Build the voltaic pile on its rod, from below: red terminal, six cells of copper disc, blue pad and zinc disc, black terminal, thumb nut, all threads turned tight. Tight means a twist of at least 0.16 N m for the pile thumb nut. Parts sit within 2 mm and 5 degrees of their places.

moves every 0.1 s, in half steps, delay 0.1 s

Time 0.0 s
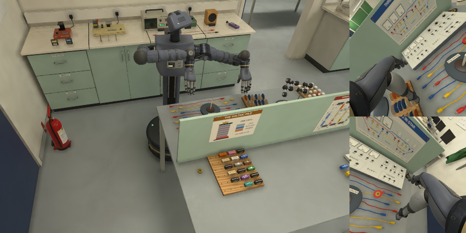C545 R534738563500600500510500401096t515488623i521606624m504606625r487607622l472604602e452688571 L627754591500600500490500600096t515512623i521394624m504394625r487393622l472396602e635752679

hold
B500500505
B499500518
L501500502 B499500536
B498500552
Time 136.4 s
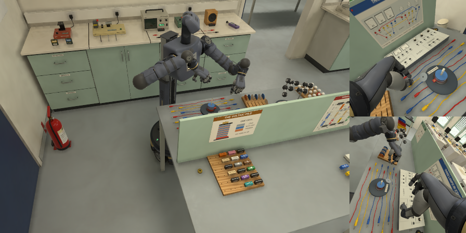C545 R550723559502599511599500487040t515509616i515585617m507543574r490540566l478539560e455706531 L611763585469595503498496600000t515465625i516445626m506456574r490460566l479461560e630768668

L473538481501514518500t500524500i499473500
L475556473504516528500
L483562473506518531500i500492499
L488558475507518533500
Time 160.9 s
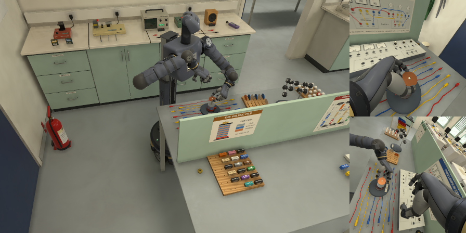C545 R550723559502599511599500487040t515509616i515585617m507543574r490540566l478539560e455706531 L579778584428570497496500600029t515484625i515425625m506455564r490457557l479459552e625779682

L500546500
L500558500
L501550502
L498534501t500494499i500505499
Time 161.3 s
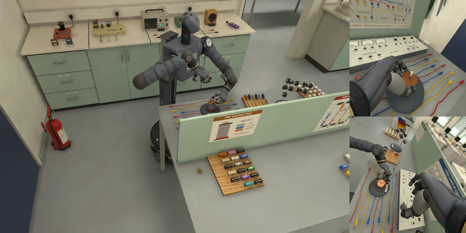C545 R550723559502599511599500487040t515509616i515585617m507543574r490540566l478539560e455706531 L579788584428570498496499600029t515484625i515425625m506455564r490457557l479459552e622782685

L498518501t500498500i500502500
L500508500t500501500i500499500
Lt500502500i500498500
L500500500t500503500i500497500
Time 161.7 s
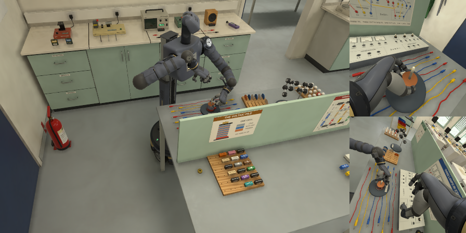C545 R550723559502599511599500487040t515509616i515585617m507543574r490540566l478539560e455706531 L579792584428570497496500600031t515485625i515423625m506455564r490457557l479459552e621783686

Lt500504500i500496500
Lt500504500i500495500m500501504r500500502l500501503
Lm500501507r500503504
L500496500m500501507r500503504
L500484500i500499500m500500506r500501502l501502503
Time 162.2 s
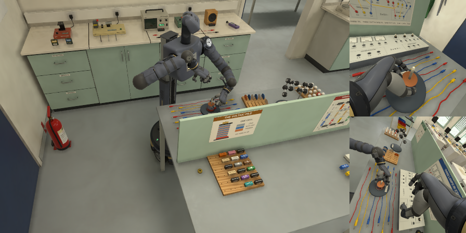C545 R550723559502599511599500487040t515509616i515585617m507543574r490540566l478539560e455706531 L579792584428570497496500600037t515489625i515418625m506456568r490458559l478460554e621783686

L500464500r500500502l501502503
L501434502r500500502
L503412501499500498500m500500501r500500502l500500502
L509410504501504490500r500500502
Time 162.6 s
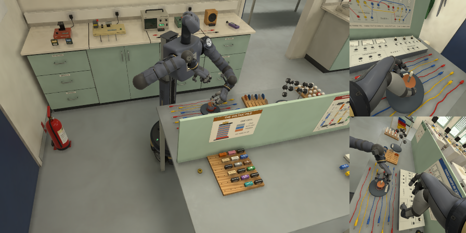C545 R550723559502599511599500487040t515509616i515585617m507543574r490540566l478539560e455706531 L579784585428570497496500600038t515490625i515417625m506456573r490460563l479462557e623781684

L518422508504510479500r500500502
L536442514504508470500r500500502l500499501
L548460521503506464500
L560472528502502462500r500500501
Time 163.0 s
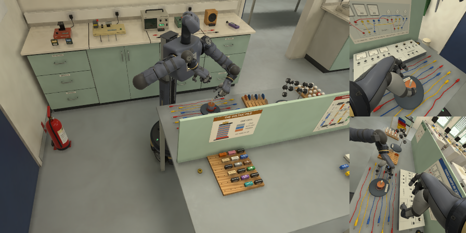C545 R550723559502599511599500487040t515509616i515585617m507543574r490540566l478539560e455706531 L584768586439579501500498600039t515490625i515417625m506456574r490460565l479462559e631770677

L564478533502500462500
L567484533502498462500
L571488533502496462500
L571492533503494464500
